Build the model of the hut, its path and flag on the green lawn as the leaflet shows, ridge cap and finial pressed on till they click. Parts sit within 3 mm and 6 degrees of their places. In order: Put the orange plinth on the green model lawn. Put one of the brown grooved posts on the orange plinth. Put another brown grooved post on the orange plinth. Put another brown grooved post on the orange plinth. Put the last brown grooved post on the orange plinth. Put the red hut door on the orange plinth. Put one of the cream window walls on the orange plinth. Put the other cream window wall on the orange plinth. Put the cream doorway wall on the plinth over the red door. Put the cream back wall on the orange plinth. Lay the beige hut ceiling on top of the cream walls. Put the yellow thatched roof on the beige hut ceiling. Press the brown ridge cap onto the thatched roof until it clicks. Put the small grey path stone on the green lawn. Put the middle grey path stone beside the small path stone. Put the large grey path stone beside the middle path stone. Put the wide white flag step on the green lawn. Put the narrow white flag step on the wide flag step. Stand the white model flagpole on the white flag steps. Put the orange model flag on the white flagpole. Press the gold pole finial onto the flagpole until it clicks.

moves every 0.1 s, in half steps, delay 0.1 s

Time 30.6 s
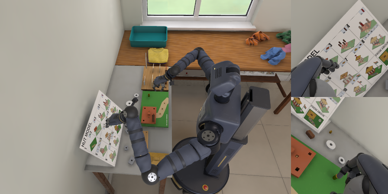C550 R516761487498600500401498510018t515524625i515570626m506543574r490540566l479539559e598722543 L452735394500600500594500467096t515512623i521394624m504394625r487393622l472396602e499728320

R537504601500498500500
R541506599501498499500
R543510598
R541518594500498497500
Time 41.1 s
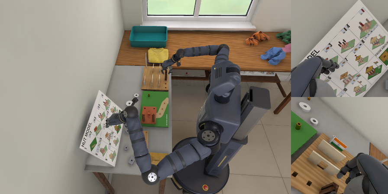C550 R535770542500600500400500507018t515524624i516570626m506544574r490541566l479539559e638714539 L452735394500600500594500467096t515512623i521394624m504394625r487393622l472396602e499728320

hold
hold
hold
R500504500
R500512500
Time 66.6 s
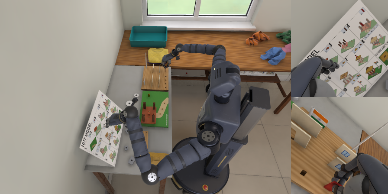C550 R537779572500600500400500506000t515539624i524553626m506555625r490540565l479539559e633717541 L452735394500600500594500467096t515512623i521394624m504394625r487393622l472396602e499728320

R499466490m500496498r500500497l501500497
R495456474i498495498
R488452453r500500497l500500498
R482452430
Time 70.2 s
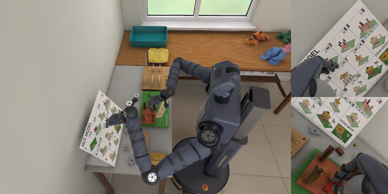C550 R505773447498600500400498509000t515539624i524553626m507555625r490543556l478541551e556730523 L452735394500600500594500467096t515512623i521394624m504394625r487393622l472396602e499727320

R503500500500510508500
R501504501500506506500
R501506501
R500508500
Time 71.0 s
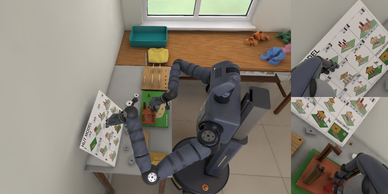C550 R506775447493600500401493515000t515539624i524553626m507555625r490543556l478541551e556733522 L452735393500600500594500467096t515512623i521394624m504394625r487393622l472396602e499727320

hold
R500502500
hold
hold
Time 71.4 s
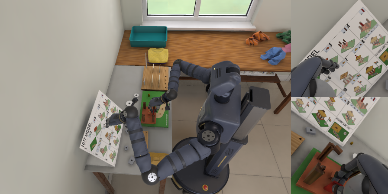C550 R505777447492600500401492515000t515539624i524553626m507554625r490543556l478541551e556733522 L452735394500600500594500467096t515512623i521394624m504394625r487393622l472396602e499727320

hold
Rt501504499i500497499m500498499
Rt499500500i500499500m500499500
Rt500498500i500502500m500502500
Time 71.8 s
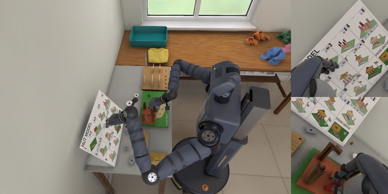C550 R505777447492600500401493515000t515539624i524553626m507555625r490543556l478541551e556733522 L452735394500600500594500467096t515512623i521394624m504394625r487393622l472396602e499727320

Rt500497500i500503500m500503500
Rt500497500i500504500m500504500
Rt500496500i500507500m500504500r500499502l500499501
Rm500503500r500498504l501498505
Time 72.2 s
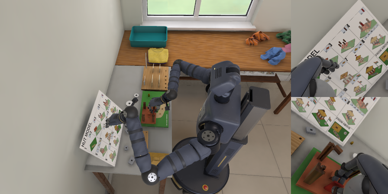C550 R505777447493600500401493515007t515535624i524557626m507558625r490543556l478541551e556733522 L452735393500600500594500467096t515512623i521394624m504394625r487393622l472396602e499727320

Ri500503499r500499503l500499504
Rr500499506l500499503
Rl500499504
R500490500r500499505l501499504
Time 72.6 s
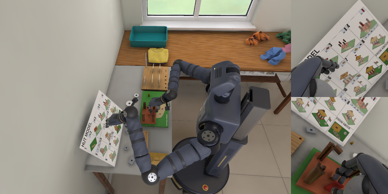C550 R505777447493600500401493515013t515533624i524561625m507560625r490541562l478539555e556733522 L452735393500600500594500467096t515512623i521394624m504394625r487393622l472396602e499727320

R501472501r500500502
R501454513t500496500i500503500m500504500r500500502
R500444534l500500501e521460527
R502448562t500497500
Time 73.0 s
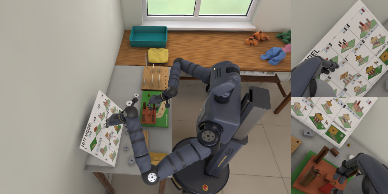C550 R505768451492600500401492515018t515530624i524563625m507563625r490540566l479539559e558728525 L452735393500600500594500467096t515512623i521394624m504394625r487393622l472396602e499727320

R506460589500498497500
R509476603
R510490608
R511500609500498497500
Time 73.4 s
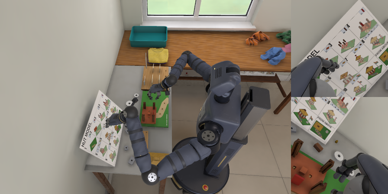C550 R507762469494600500401494514020t515529624i524564625m507564625r490540566l478539559e572724535 L452735394500600500594500467096t515512623i521394624m504394625r487393622l472396602e499727320

R513504610e610484538
R514504609
R516504608501498499500
R516506608500498497500
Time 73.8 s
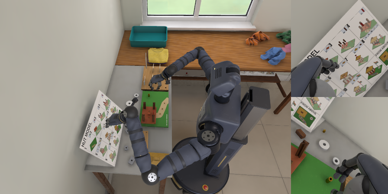C550 R510763494495600500401495513020t515529624i524564625m507564625r490540566l478539559e596721543 L452735394500600500594500467096t515512623i521394624m504394625r487393622l472396602e499727320

R516504608499498499500
R516502608500498497500
R516500608
R517500609501498499500
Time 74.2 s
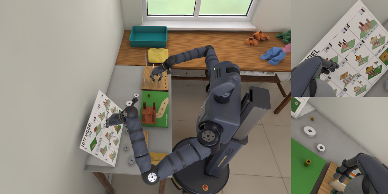C550 R514764518497600500401497511020t515529624i524564625m507564625r490541566l478539559e613720544 L452735394500600500594500467096t515512623i521394624m504394625r487393622l472396602e499727320

R517500609
R519498608501498499500
R517498606500498497500
R517502606500498497500
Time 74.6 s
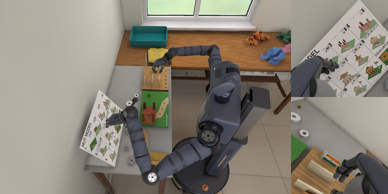C550 R518763542498600500400498510020t515529624i524564625m507564625r490540566l478539559e622718544 L452735394500600500594500467096t515512623i521394624m504394625r487393622l472396602e499727320

R516506608
R516516605501498499500
R514530595
R510536571e487500504
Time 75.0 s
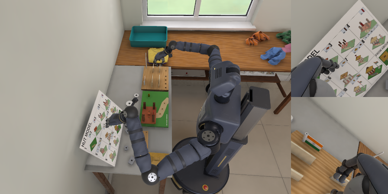C550 R522767568500600500400500508020t515529624i524564625m507564625r490541566l478539559e621719544 L452735394500600500594500467096t515512623i521394624m504394625r487393622l472396602e499727320

R505536542
R501524518
hold
R500502500
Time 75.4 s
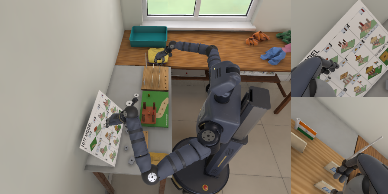C550 R522773574500600500400500508020t515529624i524564625m507564625r490541566l478539559e620719544 L452735394500600500594500467096t515512623i521394624m504394625r487393622l472396602e499727320

hold
hold
R501506499
R501514499
R500520500
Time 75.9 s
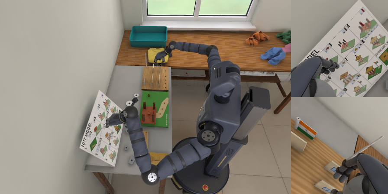C550 R522773573500600500400500508020t515529624i524564625m507564625r490540566l478539559e620719544 L452735394500600500594500467096t515512623i521394624m504394625r487393622l472396602e499727320

R500520500
R499516499
R499512499
hold
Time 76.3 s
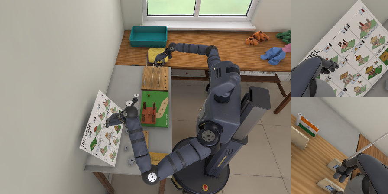C550 R522777573500600500400500508020t515529624i524564625m507564625r490541566l478539559e619720544 L452735394500600500594500467096t515512623i521394624m504394625r487393622l472396602e499727320

hold
Rt500505500i500497500m499496500
Ri500496500
Rt500505500m500495500
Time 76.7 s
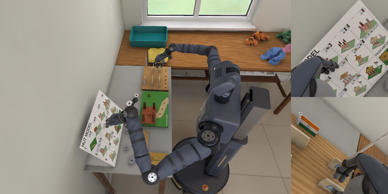C550 R522778573500600500400500508018t515530624i524563625m507564625r490540566l478539559e619720544 L452735394500600500594500467096t515512623i521394624m504394625r487393622l472396602e499727320

Rt500504500i500496500m500495500
Rt500504500i500496500m500495500
Rt500504500i500496500m500495500
Rt500504500i500496500m500495500
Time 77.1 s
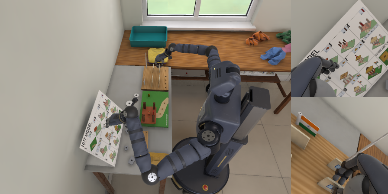C550 R522778573500600500400500508007t515536624i524558625m506557625r490540566l478539559e619720544 L452735394500600500594500467096t515512623i521394624m504394625r487393622l472396602e499727320

Rt500504500i500496500m500495500
Rt500499500i500496500m500500499
Rt500503499i499499500m500498499
Rt501508497i499499499m500497498r500500499l500501499
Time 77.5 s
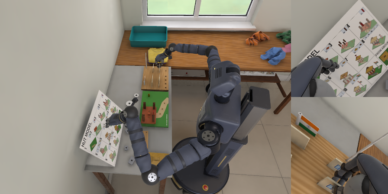C550 R522778573500600500400500508002t515537625i524554626m506554626r490541566l478539559e619720544 L452735394500600500594500467096t515512623i521394624m504394625r487393622l472396602e499727320

Rt501512496i499498498m500495498r500500497l501500497
R500498500l501501497
R500486500t500509497i499496499r500500497
R500472497m499495498r500500497l501501498
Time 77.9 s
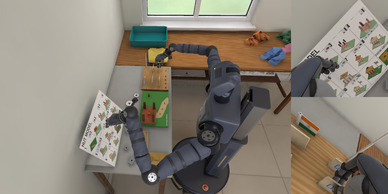C550 R522778573500600500400500508000t515539624i524554625m507554625r490540564l479539557e619720544 L452735394500600500594500467096t515512623i521394624m504394625r487393622l472396602e499727320

R493462487500496500500l500500498
R485456473500490500500r500500497l500500498
R475450449500482500500
R470446426500476500500r500501497l500501498
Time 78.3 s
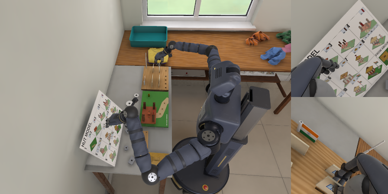C550 R521770570500600500400500505000t515539624i524554625m506553625r490540561l479540555e619719544 L452735394500600500594500467096t515512623i521394624m504394625r487393622l472396602e499727320

R470450412499474499500
R474458405499472499500
R477466402500470500500r499501498l500501498
R479474401500470500500
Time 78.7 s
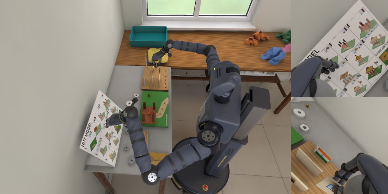C550 R514759549500600500402500482000t515539624i524554625m506553625r490541558l479541553e614718544 L452735393500600500594500467096t515512623i521394624m504394625r487393622l472396602e499727320

R481480398499470499500e472492502
R483482397497468500500
R483484397499468501500
R483488397500468500500
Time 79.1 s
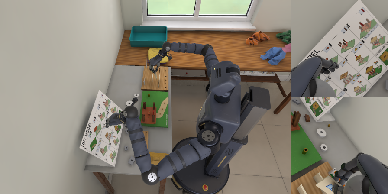C550 R510755529500600500407500462000t515539624i524554625m506553625r490542556l478542551e610717544 L452735394500600500594500467096t515512623i521394624m504394625r487393622l472396602e499727320

R483488397500468500500
R484490395499468499500
R484492395499466499500e442498492
R484492395499466501500e439492489
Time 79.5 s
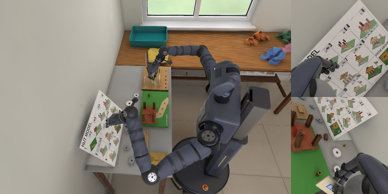C550 R506752506500600500419500441000t515539624i524554625m506553625r490542556l478542551e599718544 L452735394500600500594500467096t515512623i521394624m504394625r487393622l472396602e499727320

R484492395499466501500e435496485
R486492397500466500500e425500478
R484490395500466500500
R484492395500466500500
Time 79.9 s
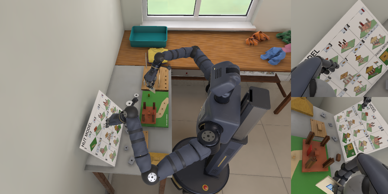C550 R503751483500600500438500422000t515539624i524554625m506553625r490542556l478542551e584717540 L452735394500600500594500467096t515512623i521394624m504394625r487393622l472396602e499727320

R484494395499466499500
R484494395497466500500
R484496395499466501500e423498450
R486496397500464500500e423494441 Le500496500
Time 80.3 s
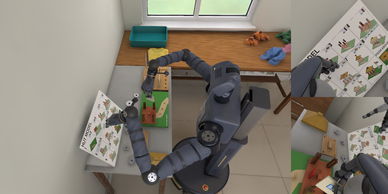C550 R499749459500600500461500408000t515539624i524554625m506553625r490542556l478542551e565718531 L452735394500600500594500467096t515512623i521394624m504394625r487393622l472396602e499727320

R486498402500466500500e424496437
R487504412499470501500
R491512439499478501500
R496518470500488500500
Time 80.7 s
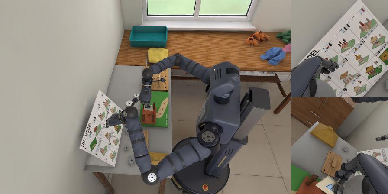C550 R496749438500600500486500401000t515539624i524554625m506553625r490542556l478542551e549718518 L452735393500600500594500467096t515512623i521394624m504394625r487393622l472396602e499728320

R502514490500494500500
R501504499499498501500
hold
hold
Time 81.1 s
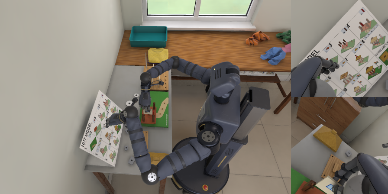C550 R495752434500600500492500400000t515539624i524554625m506553625r490542556l478542551e546719515 L452735394500600500594500467096t515512623i521394624m504394625r487393622l472396602e499728320

R501500501496498501500
R501500504490496501500
R501500504490494501500
R501502504490494501500
